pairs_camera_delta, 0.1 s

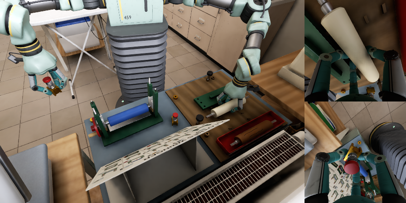R -356 -53 574, 2 66 75, 61 -60 51, 20, tips 0 -28 146, 9 9 142, -8 9 142. L 379 18 781, 2 66 75, 45 67 -59, 36, tips 0 36 146, 14 -16 141, -14 -16 142. Base. Camera 1369, -2 -66 -75

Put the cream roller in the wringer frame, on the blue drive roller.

R: position x=+0 y=-1 z=+0 grip=-15 thumb thumb_x=+0 thumb_y=+31 thumb_z=-17 index index_x=+3 index_y=-19 index_z=-4 middle middle_x=-3 middle_y=-20 middle_z=-5 | L: position x=-6 y=-30 z=-37 rotation rx=-0.2 ry=+0.0 rz=+0.0 grip=-15 thumb thumb_x=+0 thumb_y=-27 thumb_z=-10 index index_x=-13 index_y=+15 index_z=-9 middle middle_x=+13 middle_y=+15 middle_z=-9 | base forward=+0 left=+0 turn_left=+0.0
